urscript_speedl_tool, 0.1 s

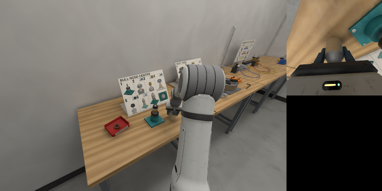R 217 558 643, 6 95 31, -98 0 19, 56. Camera 608, 0 53 85, 100 0 0

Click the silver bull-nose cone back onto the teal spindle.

speedl(in_tool([-0.071, 0.019, -0.235, -0.01, -0.03, -0.05]), a=5)
rq_move(149)
